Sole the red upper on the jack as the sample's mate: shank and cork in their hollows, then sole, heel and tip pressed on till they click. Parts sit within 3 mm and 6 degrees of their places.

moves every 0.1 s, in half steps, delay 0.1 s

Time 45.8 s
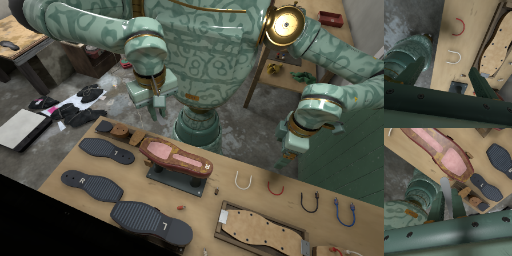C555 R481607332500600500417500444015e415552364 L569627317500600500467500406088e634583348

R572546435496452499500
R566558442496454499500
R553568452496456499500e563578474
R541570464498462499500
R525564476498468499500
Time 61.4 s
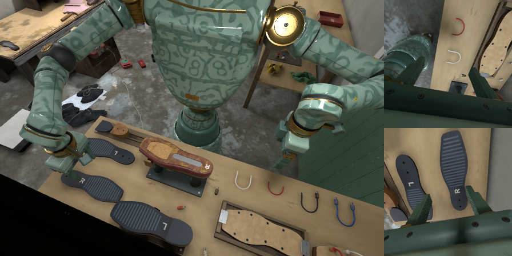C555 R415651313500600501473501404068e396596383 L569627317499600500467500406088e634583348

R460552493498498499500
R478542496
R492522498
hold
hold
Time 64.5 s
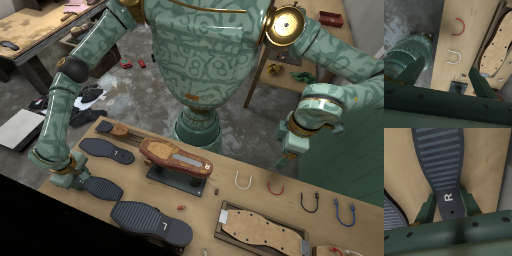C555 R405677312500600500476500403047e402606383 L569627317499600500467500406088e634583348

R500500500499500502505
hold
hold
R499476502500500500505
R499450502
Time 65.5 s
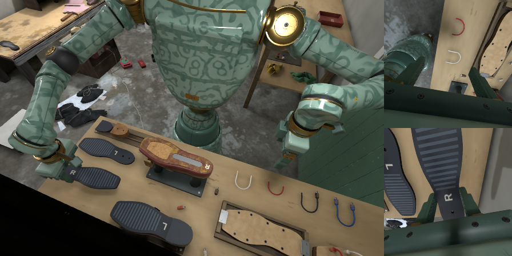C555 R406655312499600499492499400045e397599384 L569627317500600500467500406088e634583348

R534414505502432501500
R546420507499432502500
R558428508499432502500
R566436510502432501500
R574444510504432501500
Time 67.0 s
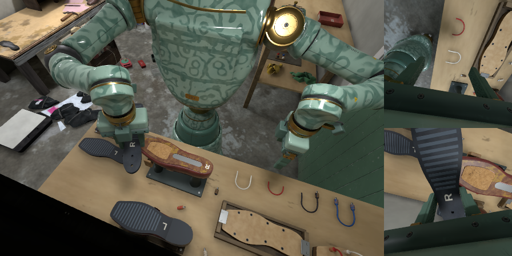C555 R463622319497600500598503522045e411587366 L569627317500600501467500406088e634583348

R590504513502434501500e557498468
R588506512502434501500e560504471
R590510513502434501500e564506472
R588512512504434501500e567506475
R582514511504438501500e567512481
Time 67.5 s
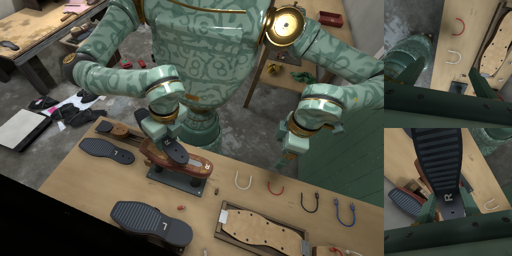C555 R487624322496600500567503574045e426587358 L569627317500600501467500406088e634583348

R574516510502444501500e562514486
R557516510502456501500e546510492
R540514507502468501500e532510497
R520508503500484500500e517508499
Re504504501
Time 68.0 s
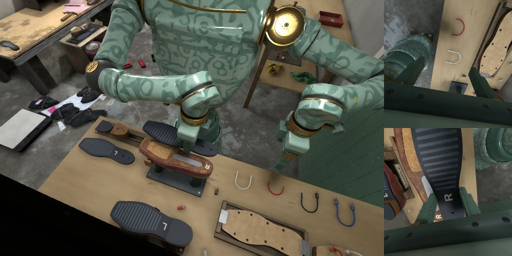C555 R502628324494600501531501595045e441589354 L569627317500600500467500406088e634583348

hold
R500498500500500500500
hold
R499500498
R492502483
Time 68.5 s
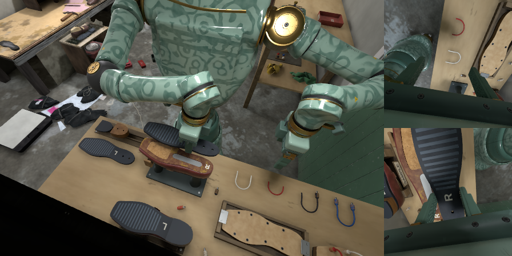C555 R503628324495600500530501595045e442590354 L569627317500600500467500406088e634583348

R487506465
R485508458502500501500
R484510460
R488512470499500502500
R494512484
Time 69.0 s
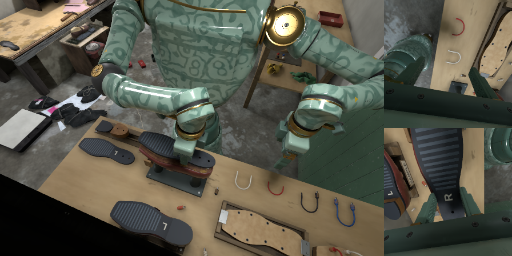C555 R499630315495600502530500595046e444592355 L569627317500600500467500406088e634583348

R498508493
R498502499500500500505
R499498502500500500505
R499498502500500500505
hold
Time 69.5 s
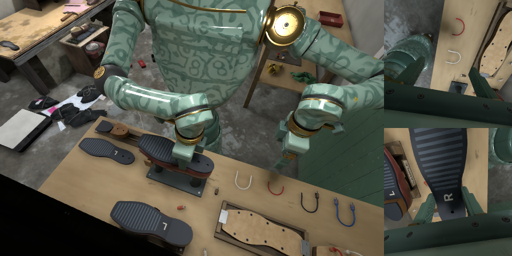C555 R499632314494600501530501595052e445593355 L569627317500600500467500406088e634583348

R500498500500500500505
hold
hold
R499502502499498502490
R499504502
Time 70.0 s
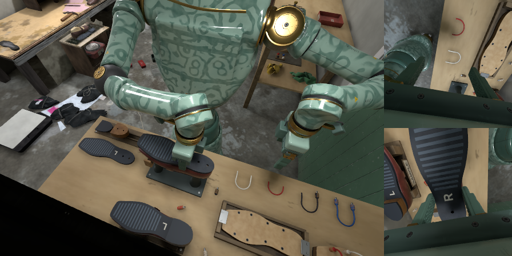C555 R499632314494600501530501595053e445593355 L569627317500600500467500406088e634583348

R499506502
R500508500
R500510500
R499514502
R498520501499500502500
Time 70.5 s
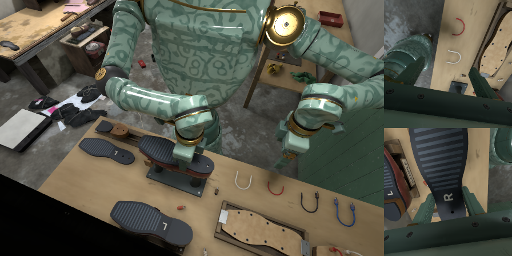C555 R499633314495600501529501596053e445595355 L569627317500600500467500406088e634583348

R496524499
R498528499
R496530499
R496532499
hold
hold
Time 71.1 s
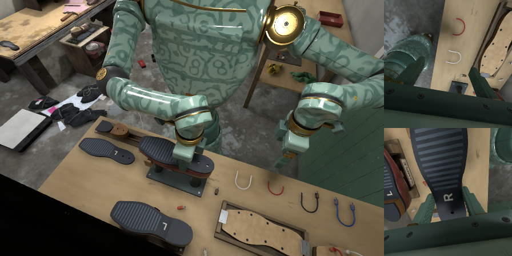C555 R499634314495600500529501596053e445596356 L569627317499600500467500406088e634583348

R498520499
R498510499
R498502499
R498494499
R498492499
R498490501
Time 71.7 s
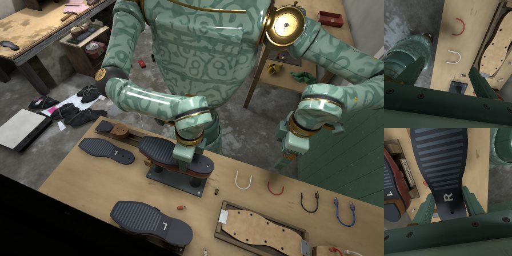C555 R499634314495600501529501596053e445595355 L569627317499600501467500406088e634583348

hold
hold
hold
R500494500499500502517
hold
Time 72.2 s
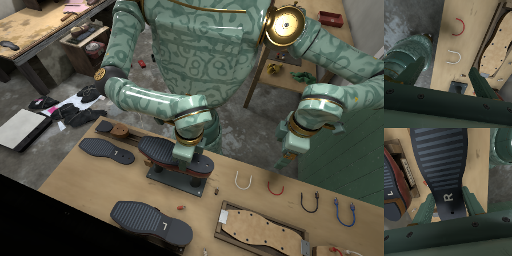C555 R499633314495600500529501596053e444595355 L569627317499600500467500406088e634583348

hold
R499500502
hold
hold
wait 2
R499476502500502500506
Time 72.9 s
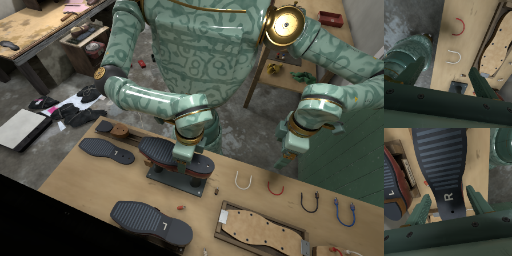C555 R499633314494600500529501596070e445594355 L569627317499600500467500406088e634583348

R495454505500508500500
R479442517500520500500
R457444534500534500500
R435462548500544500500
R419488558500548500500
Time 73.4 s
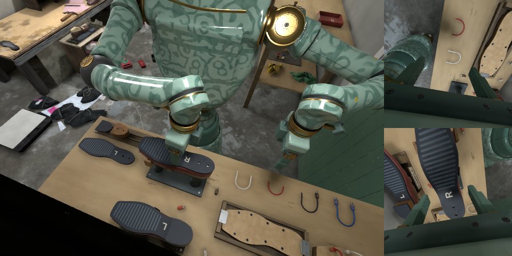C555 R494622317494600500542502591076e437584354 L569627317499600500467500406088e634583348

R414508563500548500500e400494538
R416518564501548498500
R418526564501548498500
R416532562500548500500
R416538562500548500500
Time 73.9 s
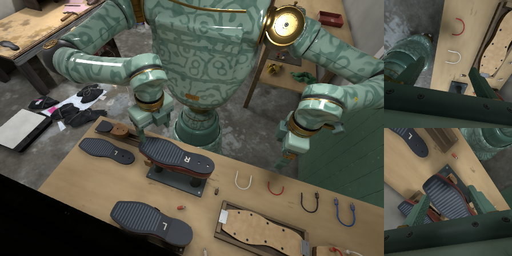C555 R473623332496600501577503564076e411581365 L569627317499600500467500406088e634583348

R419542560501548498500
R422544557501548498500
R422548557500548500500e438530587
R424552556498548499500
R427554554498548499500
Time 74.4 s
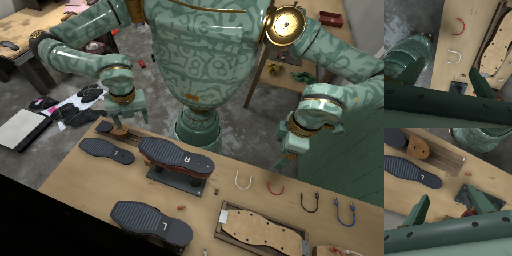C555 R451635348497600502597502525076e391587385 L569627317499600500467500406088e634583348

R427558552498548499500
R432564550499548498500
R443566542499544498500
R453564533499538498500
R469556522498530499500
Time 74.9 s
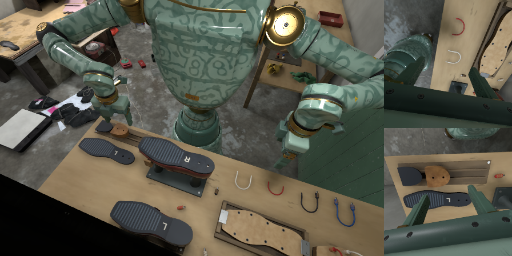C555 R433651361500600500598500482076e381593411 L569627317499600500467500406088e634583348

R482544512500522500500
R495524505500512500500
hold
hold
hold
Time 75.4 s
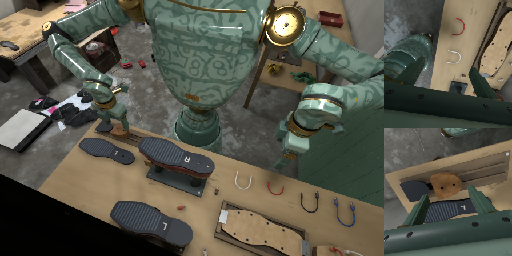C555 R429660364500600500594500465076e381595418 L569627317499600500467500406088e634583348

R501516502
R502532507500498500500
R503538505
R501534502
R502532501
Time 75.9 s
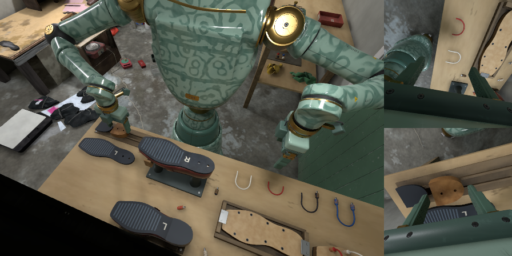C555 R429667365500600500594500466076e382598418 L569627317500600500467500406088e634583348

R500528500
hold
R500504500
hold
hold
R499500502500498500460
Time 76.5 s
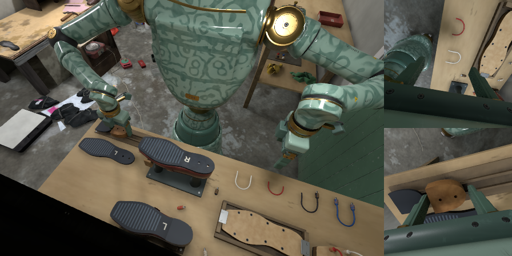C555 R429671365500600500594500466076e383600418 L569627317500600500467500406088e634583348

R499500502500498500460
R499500502500500500460
R500500500500500500490
R500500500500500500490
R500500500500500500490
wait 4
R499476502
R499450502
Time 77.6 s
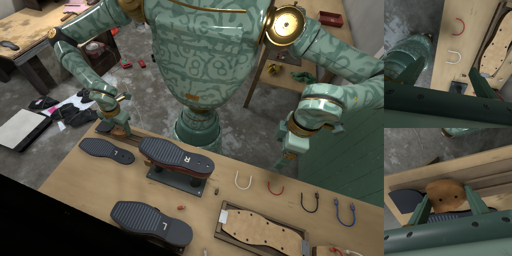C555 R429672365500600500594500466064e383600419 L569627317500600500467500406088e634583348

R502426501
R505412497
R510402493
R520400487
R535404479
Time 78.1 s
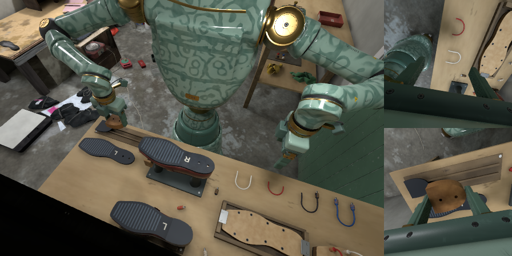C555 R430652364500600500594500466064e380592417 L569627317500600500467500406088e634583348

R548408470
R561420461
R571432455
R577446449
R582454446
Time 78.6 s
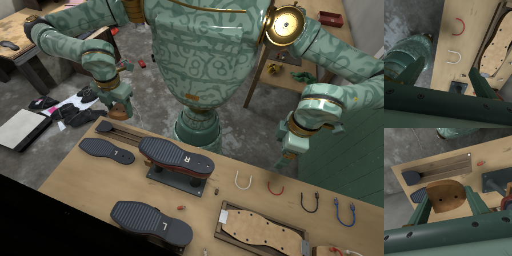C555 R443630356500600500594500466064e384582396 L569627317500600500467500406088e634583348

R584464445499500498500
R586472445
R587480443
R590484440
R590492440e583498434
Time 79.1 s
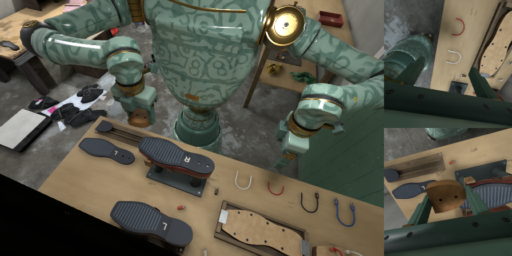C555 R466621341500600500594500466064e401574372 L569627317500600500467500406088e634583348

R588496439e585506443
R588500439
R590504440
R590510440499500498500
R589514442
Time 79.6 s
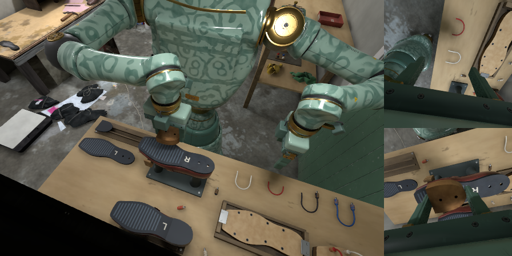C555 R489620325499600500594501466064e425574357 L569627317500600500467500406088e634583348

R582516446
R572518452
R554518461
R537518471
R519512485
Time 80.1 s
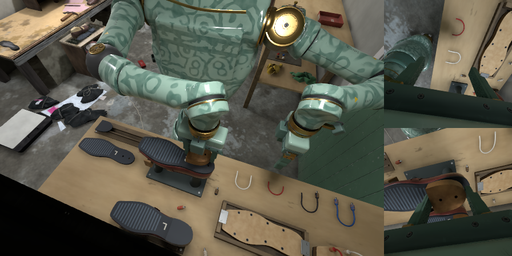C555 R510624311500600500594500466064e449576351 L569627317500600500467500406088e634583348

hold
hold
hold
hold
hold
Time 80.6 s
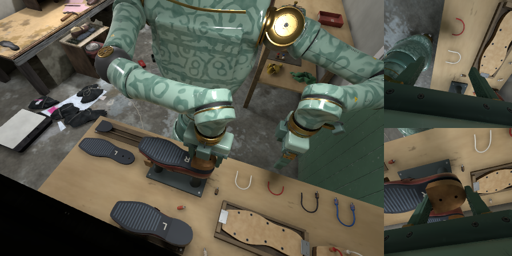C555 R512625309501600499594499466064e453577351 L569627317499600500467500406088e634583348

R500504500
R498508499501498502500
R498510499
R500510500
R500508500
R500508500
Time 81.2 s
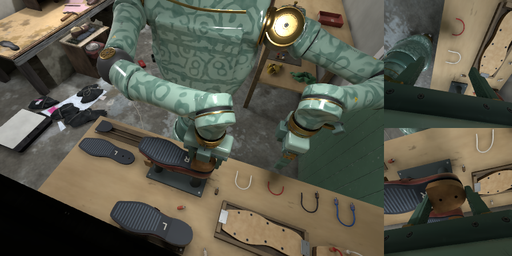C555 R512628309499600500594501467064e453579351 L569627317499600500467500406088e634583348

R499510502
R499512502
R500516500
R500520500
R500526500
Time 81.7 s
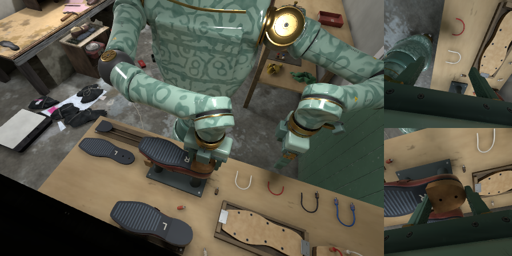C555 R512630309499600500594500467064e454580351 L569627317500600500467500406088e634583348

R498528499
hold
R496528501
hold
hold
R496520501
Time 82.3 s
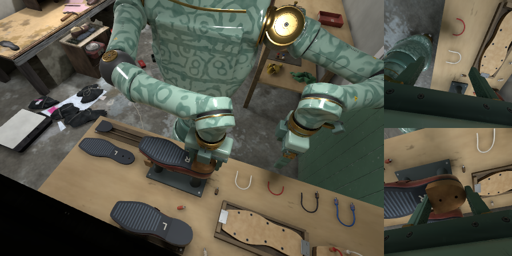C555 R513630309499600499595500467064e454581352 L569627317499600500467500406088e634583348

R496512501
R496504501
R498496501
R498494501
R498492501
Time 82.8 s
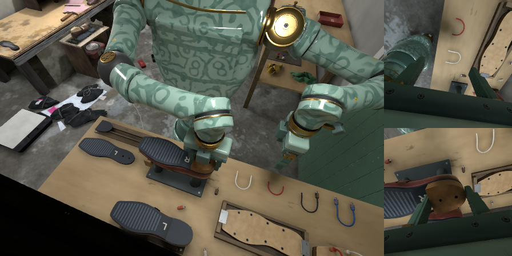C555 R512630309501600500594499467064e453581351 L569627317499600501467500406088e634583348

hold
hold
hold
R499496502501500502514
hold
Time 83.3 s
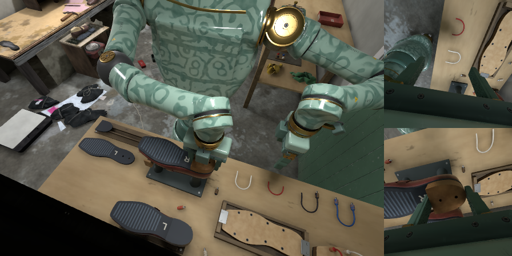C555 R512630309501600500594499467065e453580352 L569627317500600500467500406088e634583348

hold
R499500502499500502500
hold
hold
hold
hold
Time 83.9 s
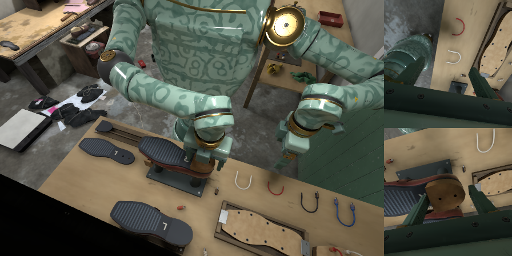C555 R512629309500600500594500467078e453580351 L569627317499600500467500406088e634583348

R500476500
R497454503
R472450519
R444460536
R420476548
R410490554
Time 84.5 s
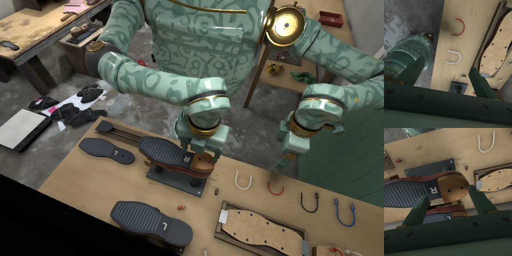C555 R507620313500600499594500467078e445574351 L569627317499600500467500406088e634583348

R407500557e396506529
R407504559e398510538
R407508559e403508543
R405510558e407508551
R407514557e411512558
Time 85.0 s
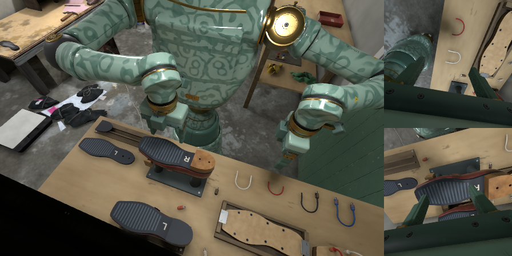C555 R483620327500600499594500467078e418575360 L569627317499600500467500406088e634583348

R409516558e416514564
R409520558e420518571
R407522557e424518578
R409524558e430520586
R409528558499502502500
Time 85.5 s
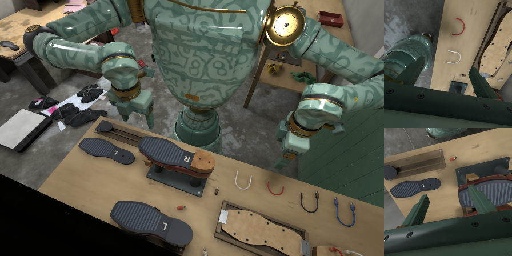C555 R458624342500600500594499467078e396579378 L569627317499600500467500406088e634583348

R410530556
R412534554
R415538553502500501500
R415544553
R417550552
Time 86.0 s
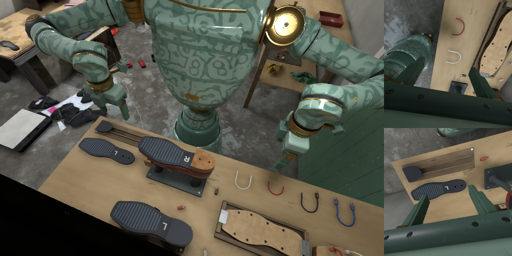C555 R435632356501600499594499466078e381584405 L569627317499600500467500406088e634583348

R422554549
R428562542
R435572540
R450574532
R463574521
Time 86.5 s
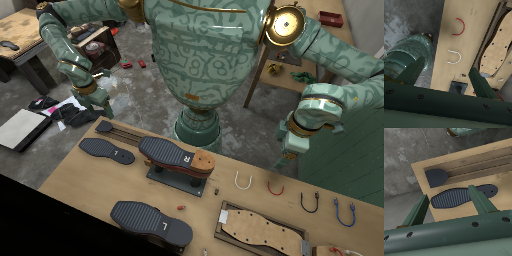C555 R415649368501600500594499466078e377585430 L569627317499600500467500406088e634583348

R480564511
R492548506
R497526503
hold
R500500500
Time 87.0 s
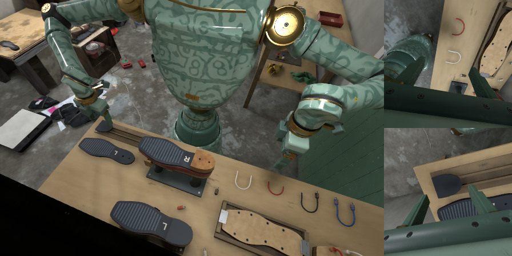C555 R410663372501600500594499466078e378588434 L569627317500600500467500406088e634583348

hold
R500502500
R502516501499500502500
R504530501
R504532501
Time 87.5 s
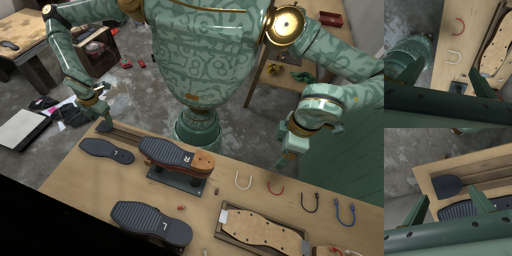C555 R410666372500600500594500466078e378588434 L569627317500600500467500406088e634583348

R504530501
R502526501
R499522502
R499512502
R500504500
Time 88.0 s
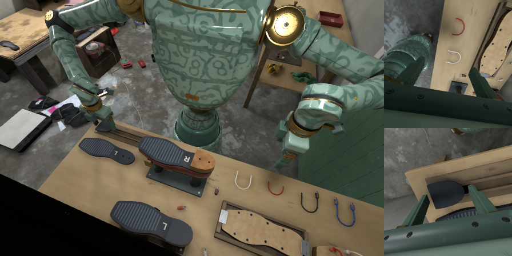C555 R410673372500600500594500466078e379592432 L569627317500600500467500406088e634583348

hold
hold
R500498500500502500496
hold
R500500500500500500496
hold
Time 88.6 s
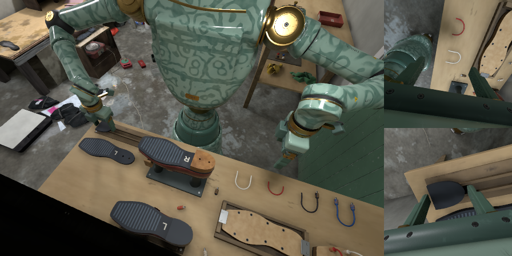C555 R410673372500600500594500465074e379592432 L569627317500600500467500406088e634583348

R499500502500500500496
hold
R500498500500500500496
hold
R500498500500500500496
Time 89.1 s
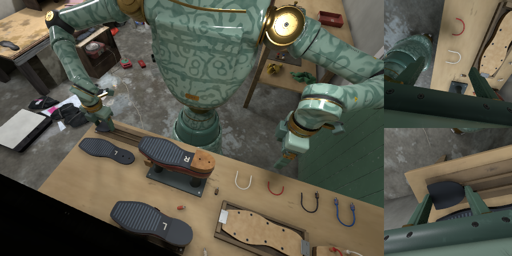C555 R410673372500600500594500466064e379592432 L569627317500600500467500406088e634583348

hold
R502500501499500502496
hold
hold
R499498502500500500496
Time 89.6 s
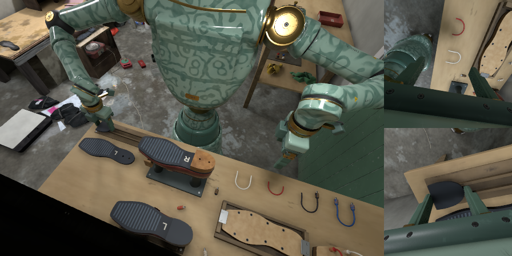C555 R410673372499600500594501466062e379593432 L569627317500600500467500406088e634583348

hold
R500496500
R500476500
R500452500
R504426499
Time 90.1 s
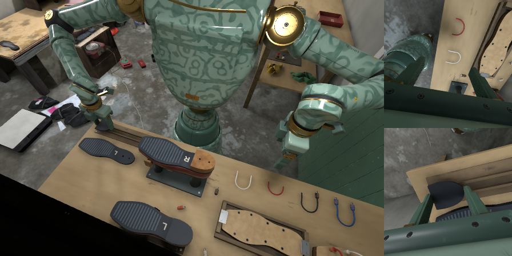C555 R410670372499600500594501466061e379592433 L569627317500600500467500406088e634583348

R509410496
R527408487501500498500
R544412475
R562420463
R573430456
